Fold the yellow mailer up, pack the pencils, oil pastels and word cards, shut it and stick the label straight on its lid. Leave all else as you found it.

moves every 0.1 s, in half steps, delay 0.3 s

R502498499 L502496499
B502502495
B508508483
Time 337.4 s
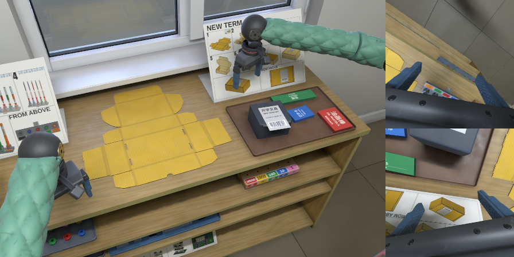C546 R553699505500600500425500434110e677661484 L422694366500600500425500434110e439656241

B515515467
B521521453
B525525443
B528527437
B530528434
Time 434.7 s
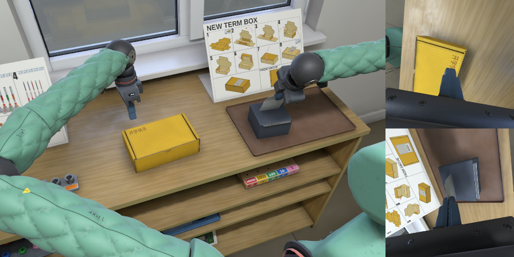C546 R571683465488587548519550416000e701635461 L454693448507599484459517589000e408630337

R386498455501492502500e372488525
R390500457501492502500e376496521
R388500461501490502500e375498515
R384504470500492500500e374502510
R382510483500492500500e376510505
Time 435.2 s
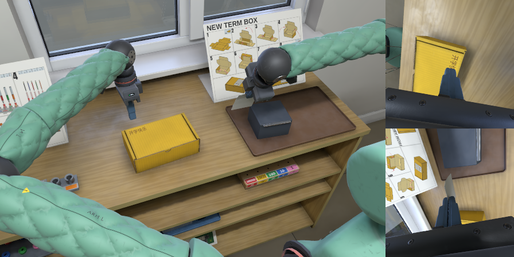C546 R543678458486587548525550417000e672627468 L453693448507599484459517589000e408630337

R379510491501492502500e383514501
R381510494499494503500e385520497 L503496498
R380512495499494503500e384520491
R385512497501494502500e391520487
R391510496501492502500e396524484
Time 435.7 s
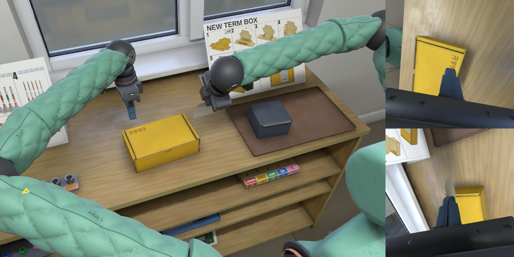C546 R511680452483587547531550419000e638626470 L453693448507599484459517589000e408630337

R410508496501494502500e415524484
R449504499e448518490
hold
R505496501
hold
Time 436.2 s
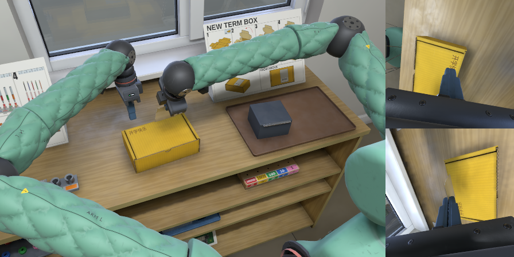C546 R480684451480587545536550421000e610629466 L454693448507599484459517589000e408630337

hold
hold
L502498499
L502498499
hold
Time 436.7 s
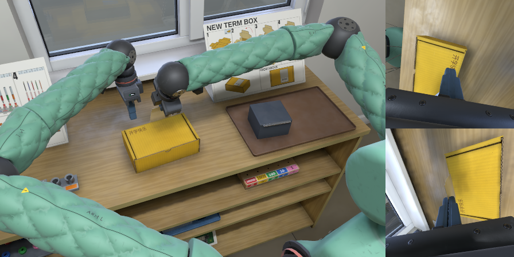C546 R478684451480587546536550421000e609629465 L454693448507599484459517589000e408630337

hold
hold
R503512501
R504524502
R505524497501500502500
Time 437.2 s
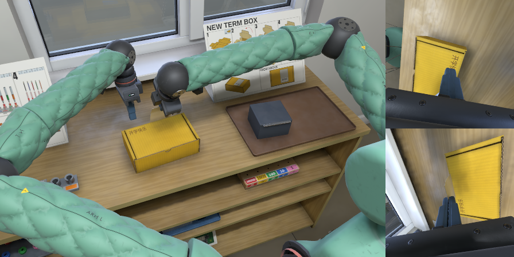C546 R478684451480587546536550421000e609629465 L454693448507599484459517589000e408630337

R508516486504500502500
R514516476508500502500
R515518470512500505500
R516526468513500506500
R516534468516500507500e487508498 L508500502
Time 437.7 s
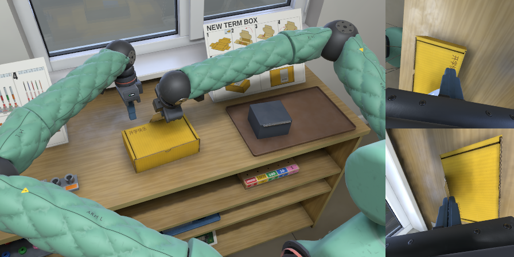C546 R478689450479586547535551422000e609632466 L454693448507599484459517589000e408630337

R513538474517500509500 L541516516e514498540
R511538480517500509500 L577532530e524500569
R511536487515500505500 L593538537e527506579
R507532492512500505500 L589540534e528508576
R502526492506500503500 L560538521
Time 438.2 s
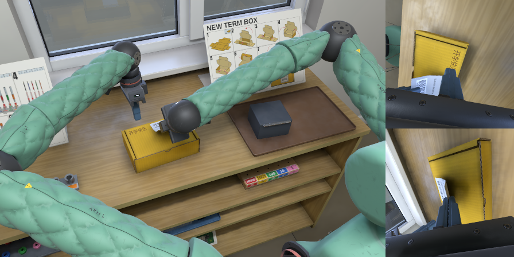C546 R482699442473576559531565431000e608632466 L459696450507599484459517589000e409629340

R501518495 L531534510
R502508496 L511528503
R503504498 L504524500
L502512499
hold
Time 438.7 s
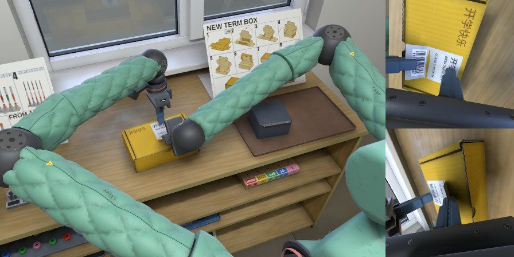C546 R483706440471570565529571436000e604635466 L475707457507599484459517589000e415631354

hold
R502504499497500499514
hold
hold
R503498501
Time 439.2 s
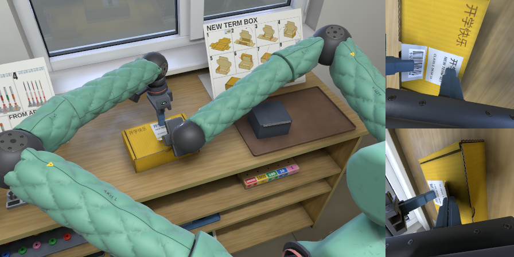C546 R483706440470570565528572436000e604635466 L476709457507599485459517589000e415632355

hold
R503494501
R515478487497502499500
R537454460493504500500
R570438457481512499500e542484508
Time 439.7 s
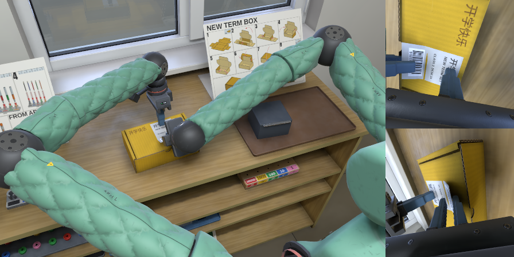C546 R483707440471571565529571436014e604636466 L476709457507599484459517589000e415632355

R600440482465524499500e585496523
R619442503453532499500 L503500498
R624444507451534498500 L506486494e502498503
R620446507452532497500 L515482473e498494492
R609450504457530497500 L525488444e489502476
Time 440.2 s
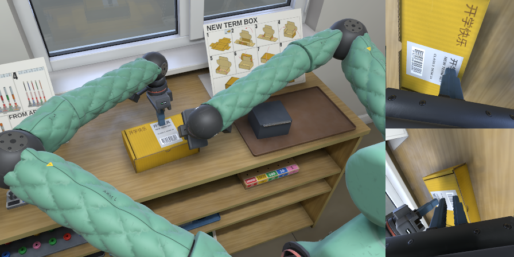C546 R497696434477579556522560423014e616632468 L475709457507599485459517589000e415632355

R581460500467522498500 L526504441e488510479
R537480500 L513516470e496512498
R508496502496504498500 L504510491
L503490494
L512482477
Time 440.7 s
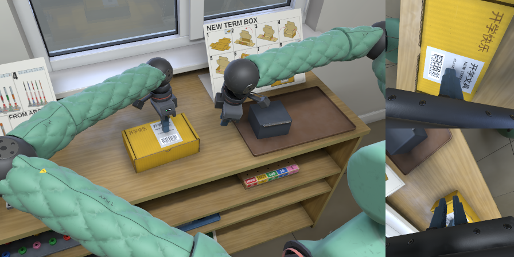C546 R526683435488596524498524403014e646636473 L480708447507599485459517590000e412631349

L526488448
L526502448e491508484
L513516474e499506503
Le503508512
L503490501
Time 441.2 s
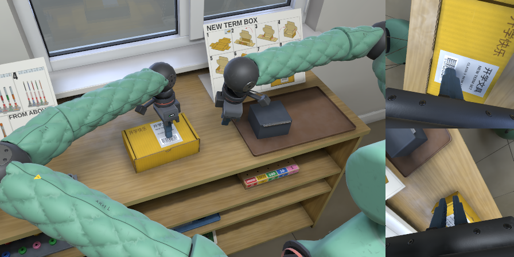C546 R526683435490597524497524403014e646636473 L483708440507599485459517590000e411631345

L502482499
L502486499
hold
hold
hold
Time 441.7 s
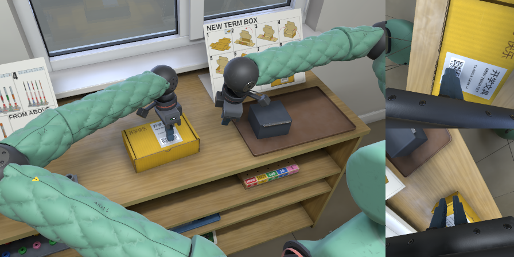C546 R526683436490597524497524403014e646636473 L484708439507599484459517589000e410631344

hold
hold
R503498498 L503496498
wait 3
R502498499500500500540 L467466496500500500540
R503498498500500500540 L432436491500500500540e489494460
R502496496500500500540 L420424486500500500540e489490453
R503496498501500502540 L425426486500500500540e491494461
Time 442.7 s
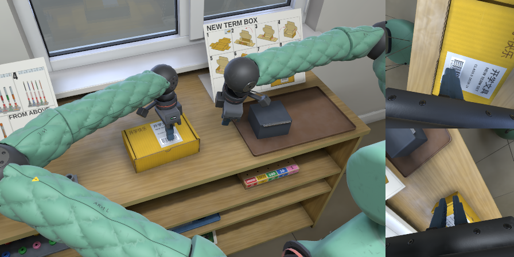C546 R526683435490597524497524403014e647636473 L484707439507599484459517589000e410631344

R503498501501500502536 L431432492500500500540e494496469
L443444493
L467468496
L491488496
hold
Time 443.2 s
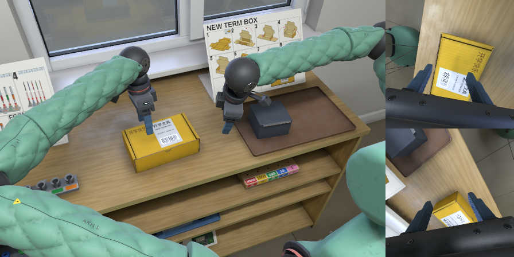C546 R526683435489596524497524403080e647636473 L464689436508599485459517589079e407629330

hold
hold
hold
hold
hold
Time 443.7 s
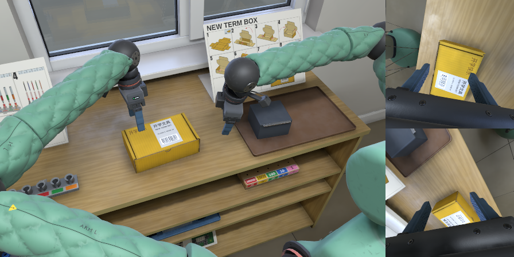C546 R526683436489596524497524403080e647637473 L459686435508598484459517589080e406628327

hold
hold
hold
hold
hold
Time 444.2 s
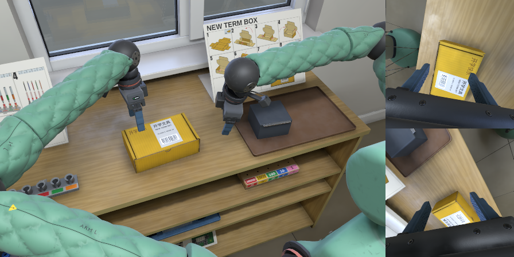C546 R526683435489596524497524403080e647637473 L459686435507598484459517589080e406628327

done
